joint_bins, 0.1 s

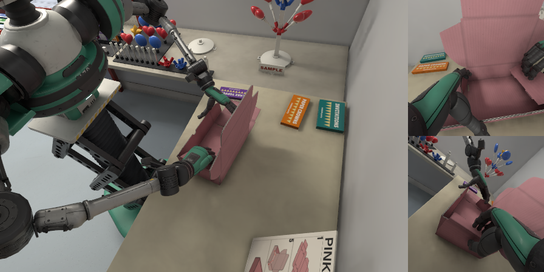R joints 79 43 -109 96 -52 22 114, 434 -17 68, 5 25 -97, 14 96 25, 31, tips 16 25 124, 21 70 125, 4 70 125, -13 66 122, -27 68 109. L joints 4 66 -36 115 38 -20 61, 424 184 56, 8 -57 -82, -100 -3 -8, 96, tips 15 33 109, 21 -125 111, 5 -125 113, -14 -128 108, -29 -121 88. Torso joints 310. Base. Camera 670 -374 773, -30 53 -79, 92 37 -11

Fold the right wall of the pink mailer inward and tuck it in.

128 128 128 128 128 128 128 78 128 128 128 128 128 128 128 128 128 128 128 128 128 128 128 129 128 127 128 129 128 127 255 128 128 128 128 130 129 128 130 129 128 129 128 127 130 130 128 128 128 128
